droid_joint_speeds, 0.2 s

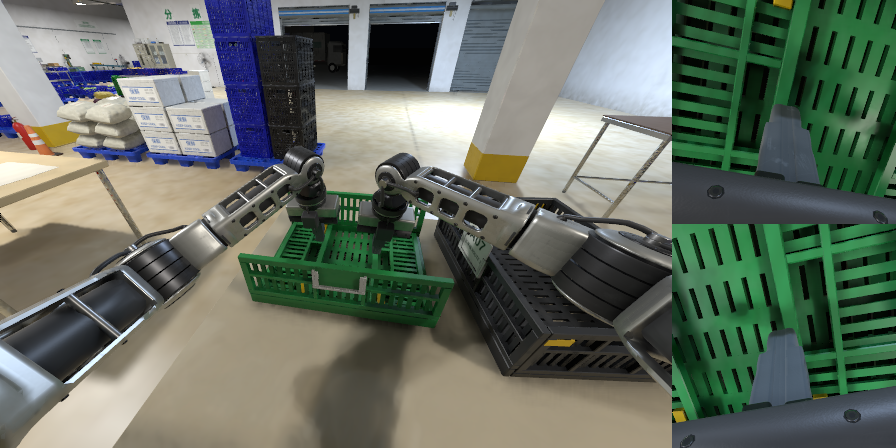R joints 79 10 -77 66 -110 86 53, 560 -14 82, 17 8 -98, 3 -100 -7, 0. L joints 63 18 -49 72 -130 97 37, 583 130 82, 21 -7 -97, -1 -100 6, 0. Torso joints 385. Base. Head 9 36. Camera 127 14 455, 80 13 -58, 16 -99 0

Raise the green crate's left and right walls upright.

[0.04, -0.16, -0.05, -0.37, -0.02, 0.00, -0.16, 1.00, -0.04, 0.04, -0.04, 0.11, 0.01, 0.15, 0.10, 1.00, 0.000, 0.000, 0.000, 0.00, 0.00, 0.00]
